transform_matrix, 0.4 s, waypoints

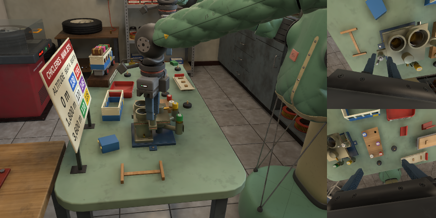R 727 33 238, 0 0 -100, 0 -100 0, 110. L 804 337 126, 0 0 -100, -44 -90 0, 32. Base. Camera 854 1017 496, -10 -88 -46, -99 11 1
right matrix: 1.000 0.000 -0.002 0.727 0.000 -1.000 -0.002 0.033 -0.002 0.002 -1.000 0.238; gripper: 0.110
left matrix: 0.899 -0.439 -0.005 0.804 -0.439 -0.899 0.001 0.337 -0.005 0.001 -1.000 0.126; gripper: 0.032
base: 0.000 0.000 0.000

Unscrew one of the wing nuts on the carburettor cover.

right matrix: 1.000 0.000 -0.001 0.727 0.000 -1.000 -0.001 0.033 -0.001 0.001 -1.000 0.238
left matrix: 0.856 -0.517 -0.005 0.783 -0.517 -0.856 0.000 0.335 -0.005 0.002 -1.000 0.132
